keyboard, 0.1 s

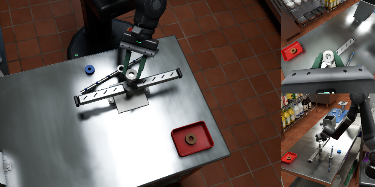R 35 806 448, -20 73 -65, -96 0 29, 36. Camera 985, 7 90 42, 100 -8 0

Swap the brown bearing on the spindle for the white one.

> f6 x10
